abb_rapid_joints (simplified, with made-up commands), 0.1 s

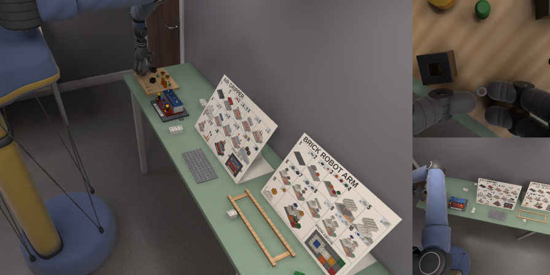R joints 87 -1 -123 78 -57 4 -27, 751 148 18, 0 0 -100, -95 -31 0, 9, tips 0 -17 159, 15 15 160, -15 15 160. Torso joints 911. Base. Camera -207 -1364 1004, 54 54 -65, 73 -69 4
MoveAbsJ [87.2,-1.0,-123.3,77.7,-56.9,3.8,-27.4], v10, fine, tool0;
g_MoveTo 9.3;
Set_thumb [0.0,-16.8,158.5];
Set_index [15.2,15.0,160.0];
Set_middle [-15.2,14.9,160.0];
Set_torso [911.2];
Set_base [0.0,0.0,0.0];

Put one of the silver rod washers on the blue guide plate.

MoveAbsJ [87.1,-1.0,-123.3,77.8,-56.8,3.6,-27.3], v10, fine, tool0;
g_MoveTo 8.5;
Set_thumb [0.0,-14.9,158.7];
Set_index [15.2,13.1,160.1];
Set_middle [-15.2,13.0,160.1];
